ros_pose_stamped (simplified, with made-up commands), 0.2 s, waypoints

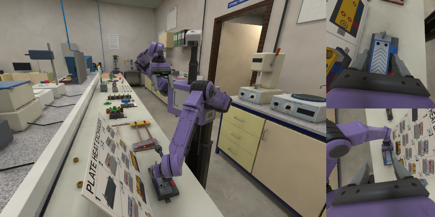R 430 131 1370, 22 55 -81, 93 -37 0, 67. L 522 219 980, -24 -61 -75, -93 37 0, 67. Base. Camera 887 649 1505, -62 -71 -33, -76 66 2
right_pose: {position: {x: 0.4297, y: 0.1309, z: 1.3699}, orientation: {x: -0.788, y: -0.532, z: -0.257, w: 0.174}}
right_gripper: {position: 0.0671}
left_pose: {position: {x: 0.5218, y: 0.2189, z: 0.9803}, orientation: {x: 0.525, y: -0.776, z: 0.198, w: 0.289}}
left_gripper: {position: 0.0671}
base: {forward: 0.0000, left: 0.0000, turn_left: 0.000}

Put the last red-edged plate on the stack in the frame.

right_pose: {position: {x: 0.4295, y: 0.1309, z: 1.3701}, orientation: {x: -0.788, y: -0.532, z: -0.257, w: 0.174}}
left_pose: {position: {x: 0.5211, y: 0.2185, z: 0.9841}, orientation: {x: 0.525, y: -0.776, z: 0.198, w: 0.288}}
